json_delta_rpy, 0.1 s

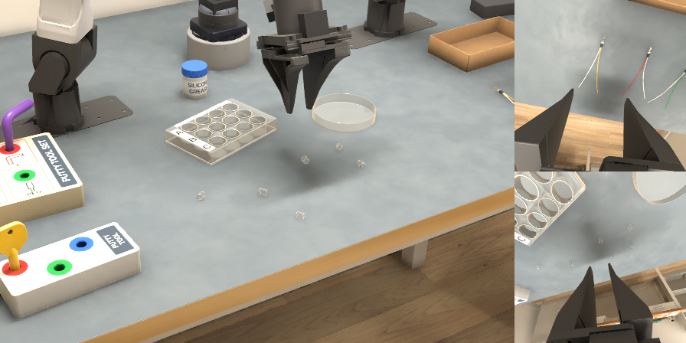R 316 -83 883, 37 -5 -93, 23 97 4, 24. L 398 294 912, -3 -1 -100, 4 100 -1, 75. Camera 1064 -676 1386, -69 49 -54, 57 82 2

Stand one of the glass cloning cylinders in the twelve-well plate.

{"right": {"position": {"x": -1.9, "y": 4.1, "z": -4.7}, "rotation": {"roll": -0.3, "pitch": 0.2, "yaw": -0.3}}}
